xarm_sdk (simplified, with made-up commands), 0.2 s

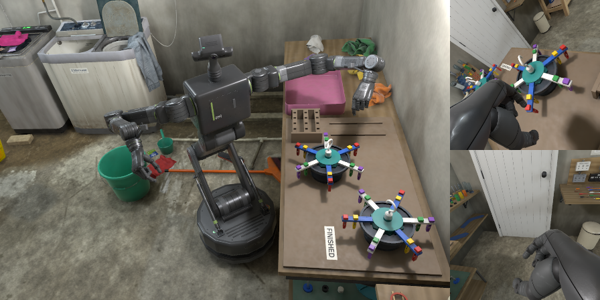R 300 -436 271, 44 48 -76, 75 -66 1, 23, tips 14 20 124, 15 74 125, 7 43 74, -10 41 66, -21 40 60. L 391 541 254, 1 0 -100, -45 90 0, 29, tips 15 -17 125, 15 -77 125, 6 -44 74, -10 -41 66, -21 -39 60. Base. Camera 1473 -544 1352, -71 26 -66, 43 89 -12
right.set_servo_cartesian([300.2, -435.7, 271.0, 179.3, -40.8, 48.9])
right.set_gripper_position(207)
right.move_thumb(14.3, 20.2, 123.8)
right.move_index(15.1, 73.8, 125.2)
right.move_middle(6.5, 43.3, 74.5)
right.move_ring(-9.7, 40.5, 66.0)
right.move_little(-21.1, 39.6, 59.7)
left.set_servo_cartesian([390.5, 541.4, 253.5, -179.8, 0.5, -153.5])
left.set_gripper_position(253)
left.move_thumb(15.0, -16.7, 124.6)
left.move_index(14.9, -77.0, 125.4)
left.move_middle(6.4, -43.5, 74.1)
left.move_ring(-9.7, -40.7, 66.1)
left.move_little(-21.2, -38.8, 59.7)
base.move(0.0, 0.0, 0.0)

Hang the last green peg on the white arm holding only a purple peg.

right.set_servo_cartesian([300.3, -435.6, 271.0, 179.3, -40.7, 48.8])
right.set_gripper_position(210)
right.move_thumb(14.4, 20.1, 123.8)
right.move_index(15.0, 73.5, 125.2)
right.move_middle(6.5, 43.4, 74.6)
right.move_ring(-9.7, 40.6, 66.1)
right.move_little(-20.9, 39.6, 59.8)
left.set_servo_cartesian([369.7, 561.1, 263.0, -180.1, 0.0, -153.5])
left.set_gripper_position(254)
left.move_thumb(14.7, -16.2, 124.6)
left.move_index(15.0, -76.5, 125.5)
left.move_middle(6.4, -43.5, 73.7)
left.move_little(-20.9, -38.8, 59.7)
base.move(0.2, -0.2, 0.0)
